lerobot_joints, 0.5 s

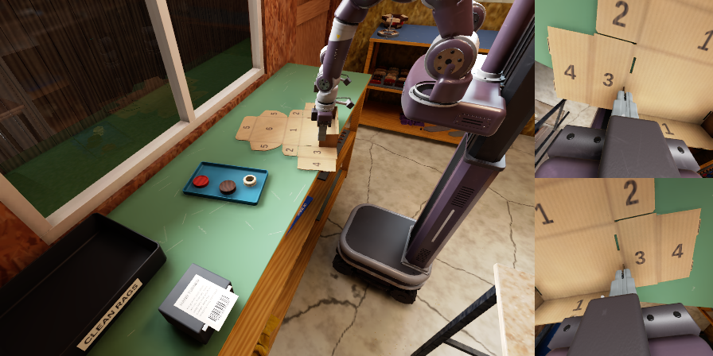R joints -22 52 21 84 1 23 -1, 456 -30 55, 0 1 -100, 37 -93 -1, 2. L joints -1 24 57 88 0 11 26, 372 182 55, 0 0 -100, 41 -91 0, 2. Torso joints 802. Base. Camera 88 1014 648, 40 -61 -68, -86 -52 -4
{"right_j1.pos": -21.6, "right_j2.pos": 51.9, "right_j3.pos": 21.2, "right_j4.pos": 84.0, "right_j5.pos": 1.0, "right_j6.pos": 22.6, "right_j7.pos": -0.8, "right_grip.pos": 2, "left_j1.pos": -1.4, "left_j2.pos": 24.2, "left_j3.pos": 57.3, "left_j4.pos": 87.9, "left_j5.pos": -0.3, "left_j6.pos": 10.8, "left_j7.pos": 25.8, "left_grip.pos": 2, "t1.pos": 801.6, "forward.pos": 0.0, "left.pos": 0.0, "turn_left.pos": 0.0}

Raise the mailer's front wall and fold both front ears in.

{"right_j1.pos": -21.7, "right_j2.pos": 52.1, "right_j3.pos": 21.2, "right_j4.pos": 83.9, "right_j5.pos": 0.5, "right_j6.pos": 22.7, "right_j7.pos": -0.5, "right_grip.pos": 3, "left_j1.pos": -1.1, "left_j2.pos": 19.0, "left_j3.pos": 58.4, "left_j4.pos": 91.9, "left_j5.pos": -1.4, "left_j6.pos": 7.5, "left_j7.pos": 26.1, "left_grip.pos": 45, "t1.pos": 801.7, "forward.pos": 0.0, "left.pos": -0.1, "turn_left.pos": 0.0}
